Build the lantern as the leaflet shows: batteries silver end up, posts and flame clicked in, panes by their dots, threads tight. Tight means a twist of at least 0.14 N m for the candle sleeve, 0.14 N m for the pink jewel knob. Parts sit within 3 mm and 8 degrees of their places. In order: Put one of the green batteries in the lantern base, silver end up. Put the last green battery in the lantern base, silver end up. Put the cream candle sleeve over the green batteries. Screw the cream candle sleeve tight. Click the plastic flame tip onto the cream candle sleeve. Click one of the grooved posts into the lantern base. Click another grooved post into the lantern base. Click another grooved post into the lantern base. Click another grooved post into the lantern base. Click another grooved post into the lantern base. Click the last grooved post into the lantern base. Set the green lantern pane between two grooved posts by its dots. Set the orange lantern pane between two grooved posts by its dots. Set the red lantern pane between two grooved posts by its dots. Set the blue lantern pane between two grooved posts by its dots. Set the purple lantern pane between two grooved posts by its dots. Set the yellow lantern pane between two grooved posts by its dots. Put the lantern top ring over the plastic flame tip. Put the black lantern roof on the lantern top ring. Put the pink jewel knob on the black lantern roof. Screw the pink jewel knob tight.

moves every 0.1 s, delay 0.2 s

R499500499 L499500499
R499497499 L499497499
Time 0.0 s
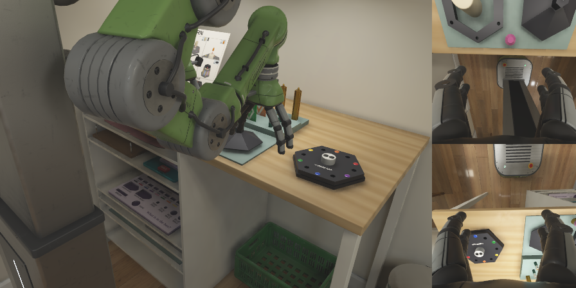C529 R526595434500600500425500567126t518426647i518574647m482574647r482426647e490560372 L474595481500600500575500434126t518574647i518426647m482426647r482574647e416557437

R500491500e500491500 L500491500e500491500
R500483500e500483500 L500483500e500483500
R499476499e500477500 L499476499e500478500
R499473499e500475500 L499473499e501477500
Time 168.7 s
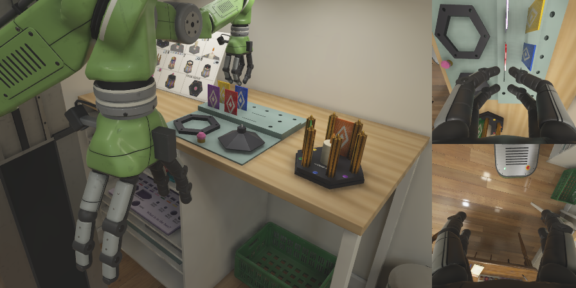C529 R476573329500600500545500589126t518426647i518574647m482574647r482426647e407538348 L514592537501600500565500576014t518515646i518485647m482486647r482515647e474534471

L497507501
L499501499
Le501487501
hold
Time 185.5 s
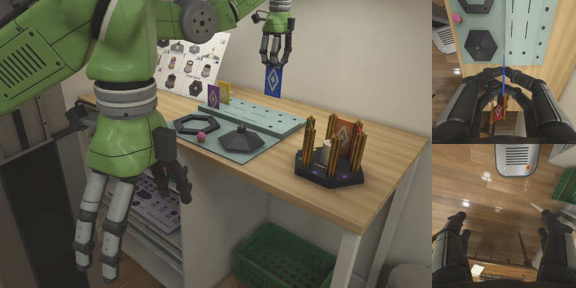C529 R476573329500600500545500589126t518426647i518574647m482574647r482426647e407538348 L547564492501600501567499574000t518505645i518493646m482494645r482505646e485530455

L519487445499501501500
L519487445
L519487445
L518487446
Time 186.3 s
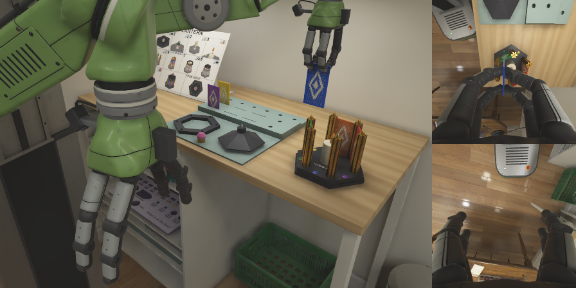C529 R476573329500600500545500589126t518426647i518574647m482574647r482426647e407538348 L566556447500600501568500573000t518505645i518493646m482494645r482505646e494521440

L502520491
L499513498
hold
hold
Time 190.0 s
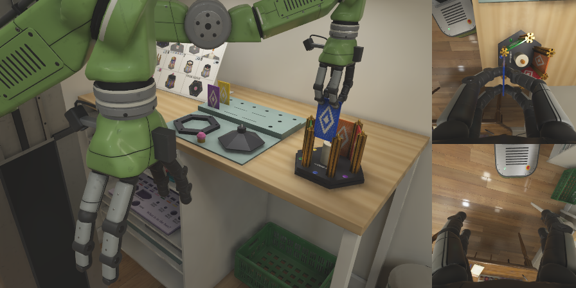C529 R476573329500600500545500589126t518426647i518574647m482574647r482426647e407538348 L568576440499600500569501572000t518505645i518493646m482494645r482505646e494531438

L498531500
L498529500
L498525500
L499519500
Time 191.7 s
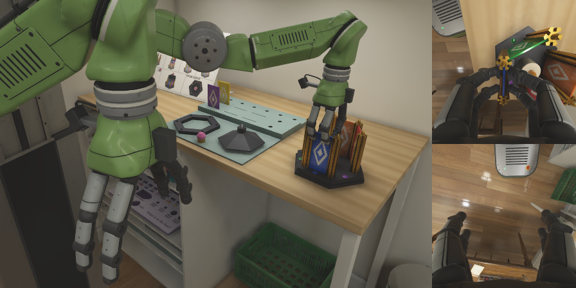C529 R476573329500600500545500589126t518426647i518574647m482574647r482426647e407538348 L568596440499600500569501572013t518514646i518485647m482486646r482515647e492541438

L496451504
L489456518
L480468534i500499500m500499500
L473485547500499501500
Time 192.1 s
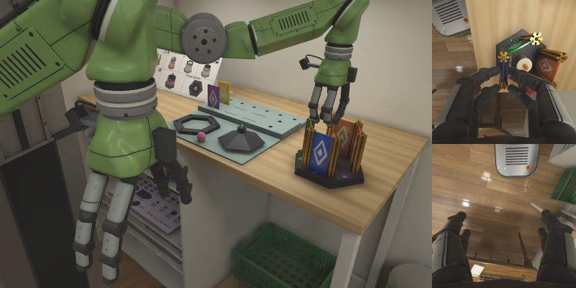C529 R476573329500600500545500589126t518426647i518574647m482574647r482426647e407538348 L567580442501600501569499572013t518515647i518486647m482486647r482515647e491533439

L470499553
L469506555500499501500
L469508555e480501513
L469508555e482500512
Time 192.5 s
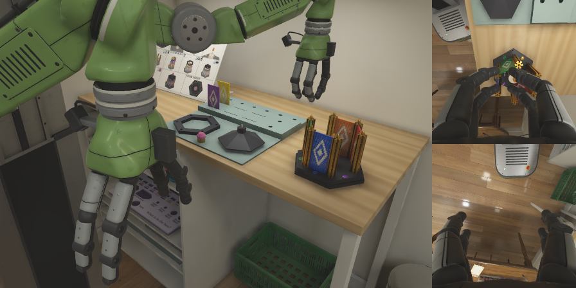C529 R476573329500600500545500589126t518426647i518574647m482574647r482426647e407538348 L554575465501600500569500573014t518515647i518485647m482485647r482515647e482533444

L468508554501499501500
L468507553
L467507553500499500500e490507513
L466507553
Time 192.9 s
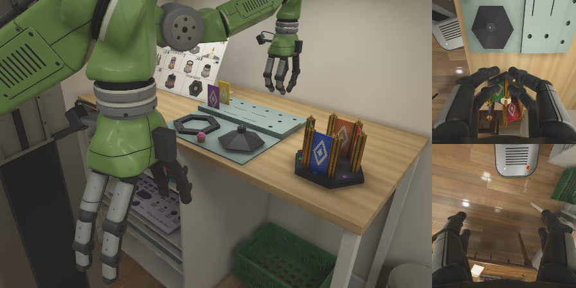C529 R476573329500600500545500589126t518426647i518574647m482574647r482426647e407538348 L542578485500600500568500573014t518515647i518485647m482485647r482515647e475533450

L466507553
L467507552501499501500
L466508552
L466507553
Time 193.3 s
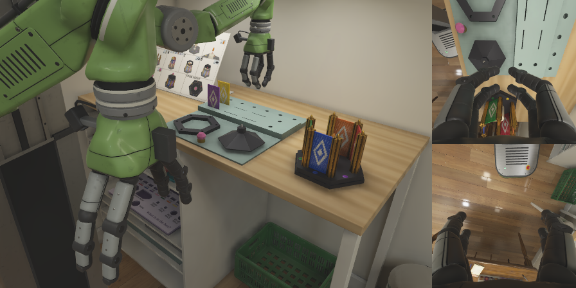C529 R476573329500600500545500589126t518426647i518574647m482574647r482426647e407538348 L527582507501600499567500574014t518515647i518485647m482485647r482515647e472535456

L467507552501499500500
L467507552
L467507552
L468509550
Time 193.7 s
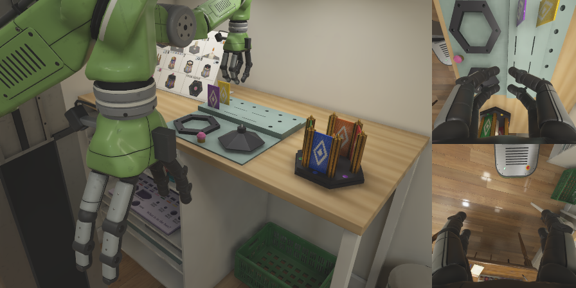C529 R476573329500600500545500589126t518426647i518574647m482574647r482426647e407538348 L511586532500600499566501575014t518515647i518485647m482485647r482515647e471534467

L470513547501499500500
L478517534
L487518518
L494513506
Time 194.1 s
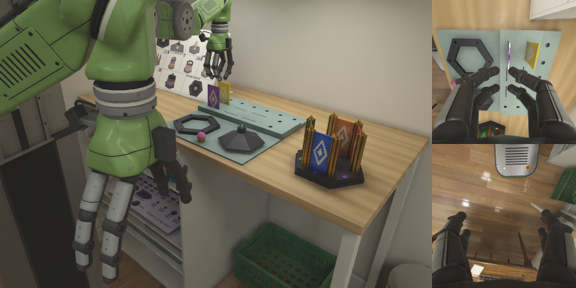C529 R476573329500600500545500589126t518426647i518574647m482574647r482426647e407538348 L498591550500600498566501575014t518515647i518485647m482485647r482515647e469533480

hold
hold
L500499499
hold
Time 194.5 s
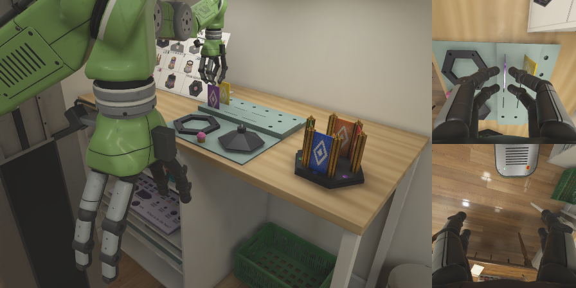C529 R476573329500600500545500589126t518426647i518574647m482574647r482426647e407538348 L497595552500600499566500576014t518515647i518485647m482485647r482515647e469534481

L500504500501499500500
L501509500501498500500
L501511499
L500510499t500498500i500502500m500502500r500498500
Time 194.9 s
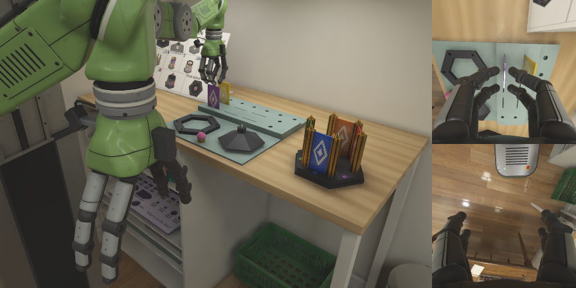C529 R476573329500600500545500589126t518426647i518574647m482574647r482426647e407538348 L497596552500600500565500576014t518515647i518485647m482485647r482515647e469535480

L499508499t500495500i500505500m500505500r500495500
L499504500t500495500i500505500m500505500r500494500
L499501500t500495500i500506500m500505500r500494500
Lt500495500i500506500m500505500r500494500
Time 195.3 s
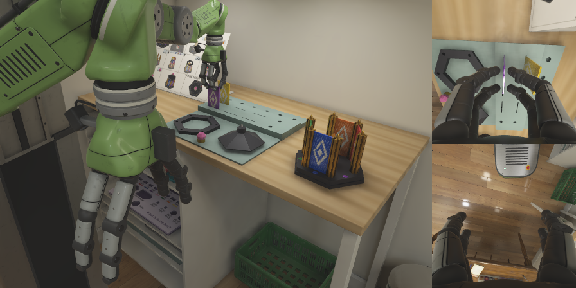C529 R476573329500600500545500589126t518426647i518574647m482574647r482426647e407538348 L497601552500600500564500577008t518511647i518487647m482488647r482512647e469537480

L499500499t500495500i500506500m500505500r500495500
Lt500496498i500506497m500506497r500494497
Lt500484490i500525485m500525485r500475485
Lt500472481i500540470m500540470r500461470
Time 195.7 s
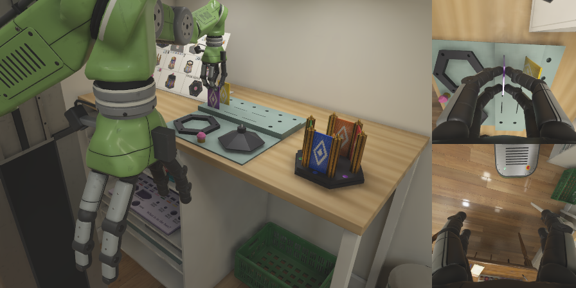C529 R476573329500600500545500589126t518426647i518574647m482574647r482426647e407538348 L497601552500600500564500577000t518507647i518492648m482491647r482507647e469537480

Lt500468476i500544462m500544463r500456462
Lt500469477i500543463r500457463
Lt500469478i500543464r500457464
hold
hold
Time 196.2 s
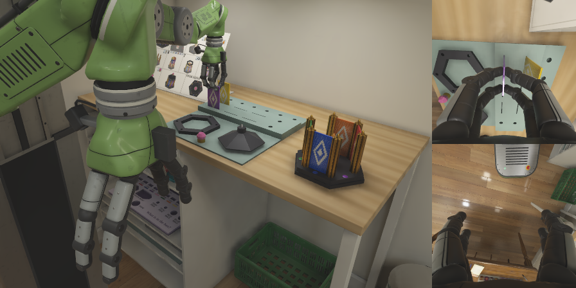C529 R476573329500600500545500589126t518426647i518574647m482574647r482426647e407538348 L498601552500600500564500577000t518505645i518494646m482493645r482505645e469537480

hold
hold
L500499499
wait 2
L500486499
L500473499
L500462498
L502458494499499500500
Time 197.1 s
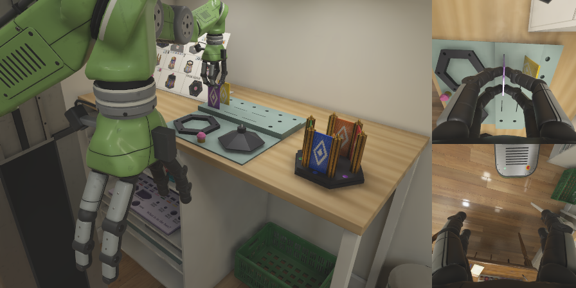C529 R476573329500600500545500589126t518426647i518574647m482574647r482426647e407538348 L498594552500600501564499577000t518505645i518493646m482493645r482505645e469535480

L510456483499496500500
Re500501500 L520461469499492500500e505484483
L528473457499490500500
L533485451499488500500
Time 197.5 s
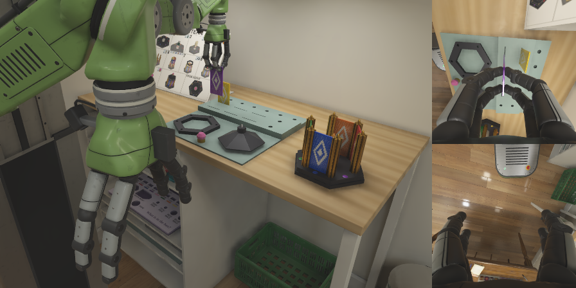C529 R476573329500600500545500589126t518426647i518574647m482574647r482426647e407538348 L503578546500600501560499580000t518505645i518493646m482493645r482505645e470529476

L534491449499488500500
L534491449499488500500
L534491449499488500500
L534491448499488500500
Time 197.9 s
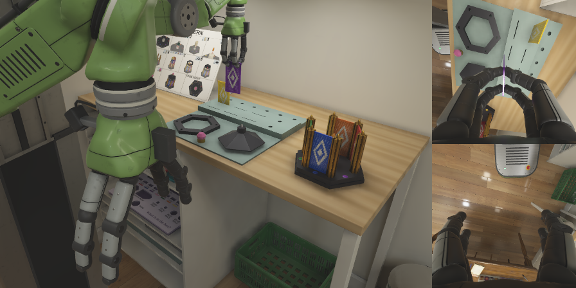C529 R476573329500600500545500589126t518426647i518574647m482574647r482426647e407538348 L518573525500600501545499589000t518505645i518493646m482493645r482505645e473530465

L534491448499487500500
L534491449499487500500
L534491449499488500500
L534491449499488499500
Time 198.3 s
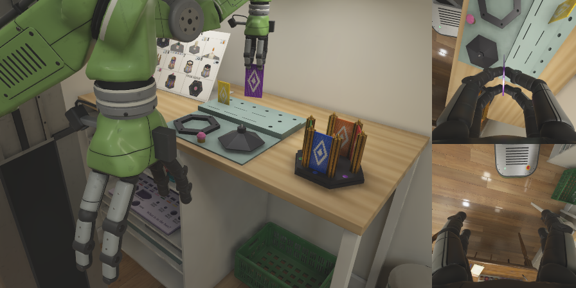C529 R476573329500600500545500589126t518426647i518574647m482574647r482426647e407538348 L536569501500600501525499597000t518505645i518493646m482493645r482505645e477530457

L534491449499488499500
L533490449499488499500
L533490449499488499500
L533491450499488500500
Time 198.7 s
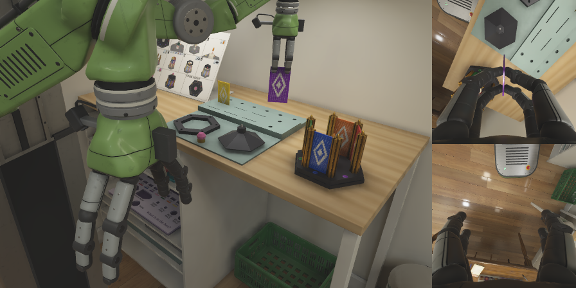C529 R476573329500600500545500589126t518426647i518574647m482574647r482426647e407538348 L551565480500600501507499600000t518505645i518493646m482493645r482505645e484529451

L533491450499488500500
L533490450499488499500
L533490450500489499500
L533490449500488499500
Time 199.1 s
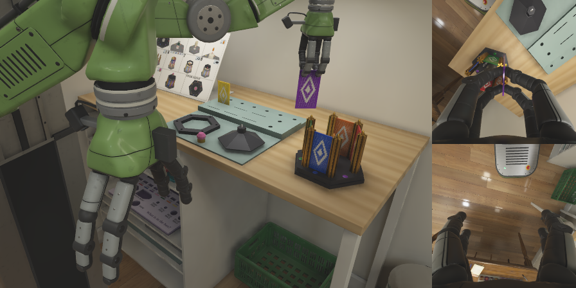C529 R476573329500600500545500589126t518426647i518574647m482574647r482426647e407538348 L567561459499600500489500599000t518505645i518493646m482493645r482505645e495527446

L531494451499487499500
L528498455499488498500
L520506468499492498500
L510512483
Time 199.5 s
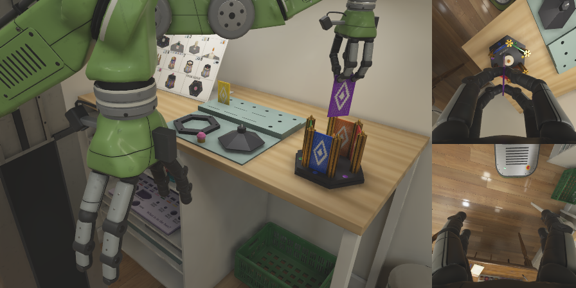C529 R476573329500600500545500589126t518426647i518574647m482574647r482426647e407538348 L580560441499600500473499596000t518505645i518493646m482493645r482505645e508525438

L503510495
hold
L498499501
hold
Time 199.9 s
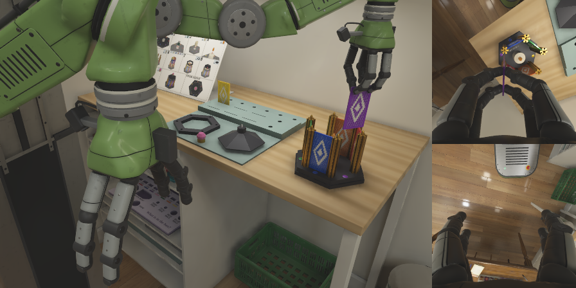C529 R476573329500600500545500589126t518426647i518574647m482574647r482426647e407538348 L583564437500600500471500596000t518505645i518493646m482493645r482505645e511528436

hold
hold
L498499499
hold
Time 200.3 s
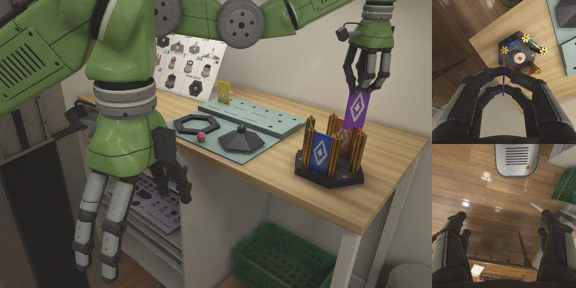C529 R476573329500600500545500589126t518426647i518574647m482574647r482426647e407538348 L583564437501600500471500596000t518505645i518493646m482493645r482505645e511528436

hold
hold
L498503501
L499508501499500500500
L499509501
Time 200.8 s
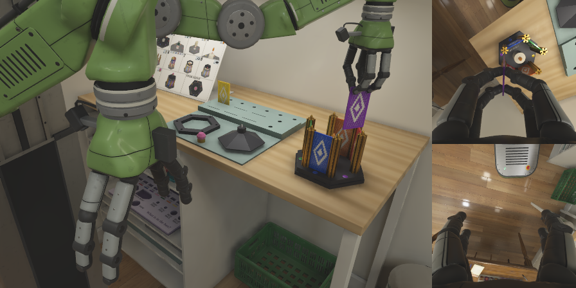C529 R476573329500600500545500589126t518426647i518574647m482574647r482426647e407538348 L583564437501600500471501596000t518505645i518493646m482493645r482505645e511529436

L499506500e499500500
L498504500
L498503500500500500500
hold
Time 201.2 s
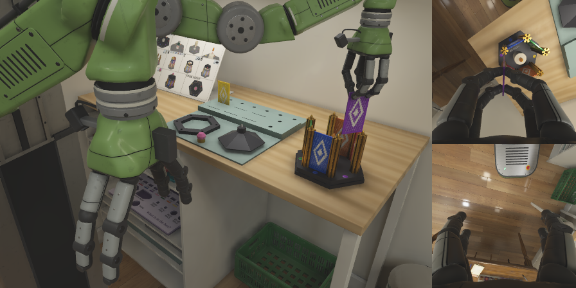C529 R477573329500600500545500589126t518426647i518574647m482574647r482426647e407538348 L583568437500600499471501596000t518505645i518493646m482493645r482505645e510530437

hold
hold
L498500500
hold
L498501500500499500500e499496500
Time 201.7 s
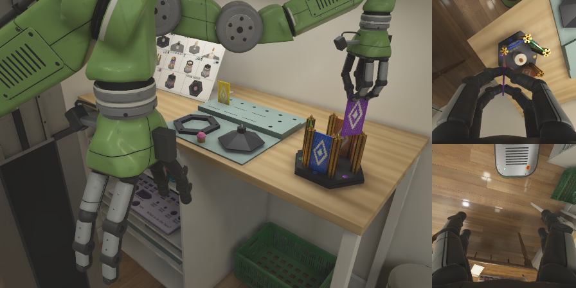C529 R476573329500600500545500589126t518426647i518574647m482574647r482426647e407538348 L583569437500600499471501596000t518505645i518493646m482493645r482505645e510531437

L498501500
L498502500
L498502500
L499501499
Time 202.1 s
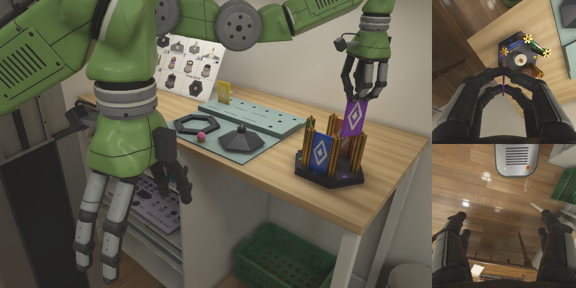C529 R476573329500600500545500589126t518426647i518574647m482574647r482426647e407538348 L583570437500600499470501595000t518505645i518493646m482493645r482505645e509530437

L499500499
hold
hold
L498506500
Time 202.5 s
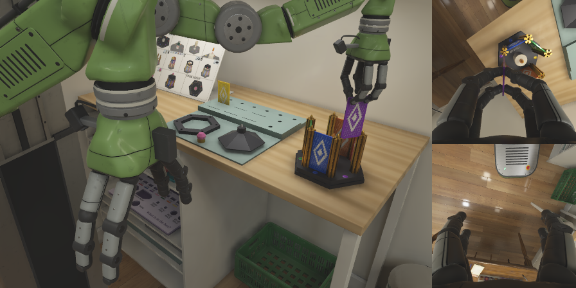C529 R476573329500600500545500589126t518426647i518574647m482574647r482426647e407538348 L583570437500600499470501595000t518505645i518493646m482493645r482505645e509530437

L498514500
L499522500
L499527500
L499531500
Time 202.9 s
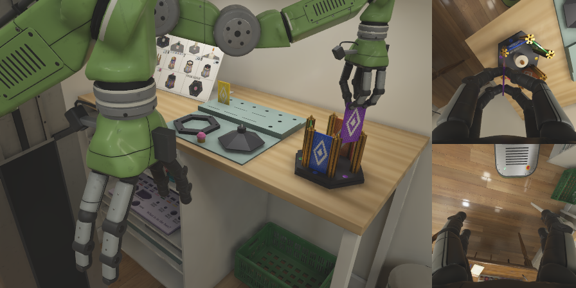C529 R476573329500600500545500589126t518426647i518574647m482574647r482426647e407538348 L583578437500600499470501595000t518505645i518493646m482493645r482505645e509534437

L499532499t500470479i500544463m500543465r500458465
L499528499
L498524500
L498518500
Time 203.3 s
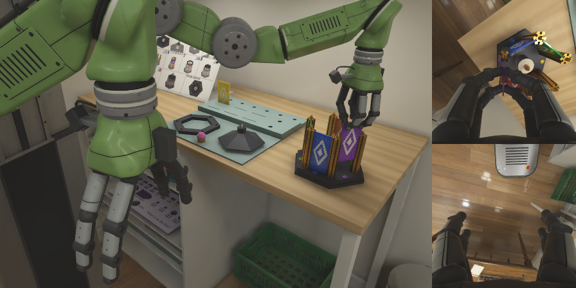C529 R476573329500600500545500589126t518426647i518574647m482574647r482426647e407538348 L583590437499600499470501595000t518505645i518494646m482493645r482505645e507540437

L499513500501500500500t500476485i500536475m500535476r500465476e501509499
L499508500t500491496i500514494m500514494r500487494e502507499
L499505500t500501500i500500501m500500501r500500501e501503500
Lt500501500i500499500m500499500r500501500e501500500
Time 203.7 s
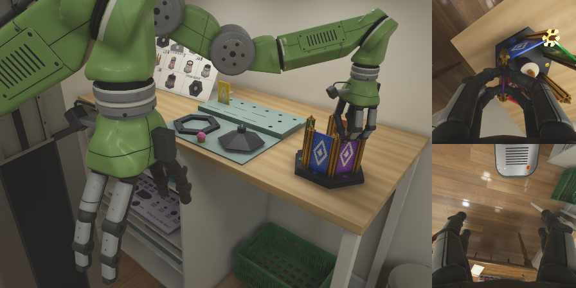C529 R476573329500600500545500589126t518426647i518574647m482574647r482426647e407538348 L583596437499600500470500595000t518506646i518493646m482493646r482506646e507544437

Lt500501499i500499499m500499499r500501499
Lt500501499i500498499m500498499r500501499
Lt500504500i500496500m500496500r500505500
Lt500506500i500494500m500494500r500507500
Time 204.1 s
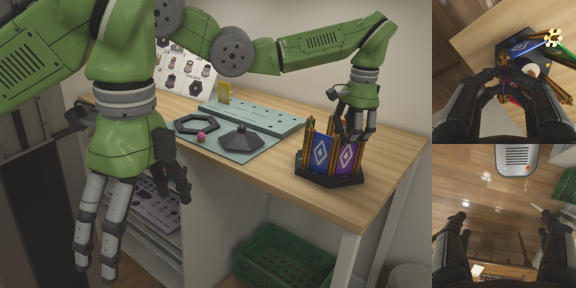C529 R476573329500600500545500589126t518426647i518574647m482574647r482426647e407538348 L583597437499600500470500595003t518509645i518490646m482490646r482508646e507544437

L499497500t500504501i500496500m500494501
L499486500t500502501m500497501
L498473500t500501501m500500501r500501501
L497458501m500501500
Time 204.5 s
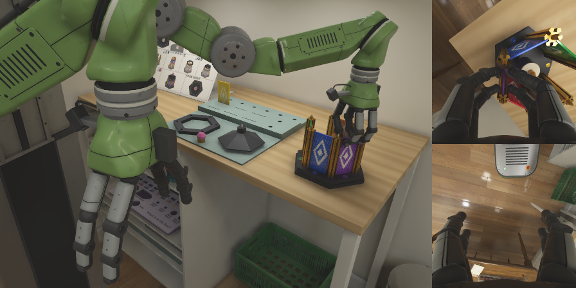C529 R476573329500600500545500589126t518426647i518574647m482574647r482426647e407538348 L583595437499600500470500595012t518514646i518486646m482485646r482514646e507543437

L495450506500501500500
L486457522500505500500
L477472538500509501500t500501500i500499501
L471489549501511501500m500499500
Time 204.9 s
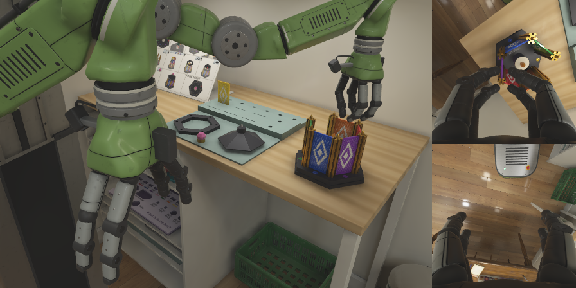C529 R476573329500600500545500589126t518426647i518574647m482574647r482426647e407538348 L579575443501600500475501597013t518514647i518486646m482486647r482515647e507537438

L469501554501512501500
L469506555500513501500
L469507555500513501500
L468507555501512501500
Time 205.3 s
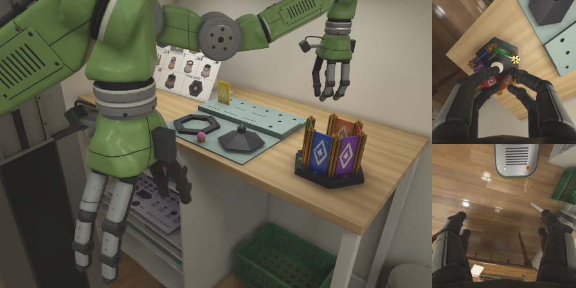C529 R476573329500600500545500589126t518426647i518574647m482574647r482426647e407538348 L568575463501600499490501600015t518515647i518485647m482485647r482515647e496537446

L468507554501512501500
L469506554501512501500
L468507554501512501500
L468507554501512500500
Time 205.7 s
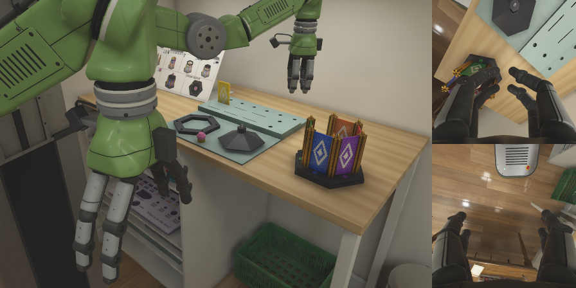C529 R476573329500600500545500589126t518426647i518574647m482574647r482426647e407538348 L554578486500600500509500600015t518515647i518485647m482485647r482515647e488538454

L468506554501512500500
L468506554501513500500
L469506553500513500500
L469506553500512500500
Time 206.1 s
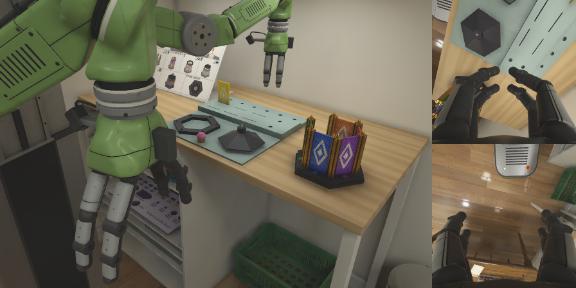C529 R476573329500600500545500589126t518426647i518574647m482574647r482426647e407538348 L540581509500600500527500596015t518515647i518485647m482485647r482515647e483538462

L469506553501511500500
L468506554501512500500
L469505554501512500500
L469505553502512500500
